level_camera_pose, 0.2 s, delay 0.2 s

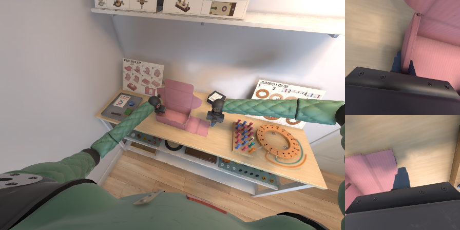R 303 752 518, 5 100 -1, 93 -5 -36, 0. L -95 774 670, 15 91 38, 93 0 -37, 9. Head 8 50. Camera 799, 0 77 63, 100 0 0
R576688380505600499593495464000 L476694417515591538593500463009 E500500

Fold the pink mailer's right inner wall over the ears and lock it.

R575694378505600498593495463000 L476695417516590540593499464008
